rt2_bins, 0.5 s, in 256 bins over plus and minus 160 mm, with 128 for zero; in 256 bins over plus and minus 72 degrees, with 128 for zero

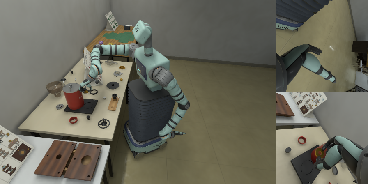R 566 -17 927, 1 1 -100, 98 -17 0, 15, tips 14 17 90, 15 54 92, 5 37 56. L -131 397 584, -89 45 6, 31 50 81, 81, tips 13 10 103, 18 -89 104, 3 -90 105. Base. Camera 597 922 1633, -35 -70 -62, -91 41 5

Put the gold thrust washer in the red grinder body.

0 167 67 180 128 128 135 255 128 129 128 129 126 128 128 128 126 128 128 128 128 128 128 0 128 128 128 128 128 128 128 128 128 128 128 128
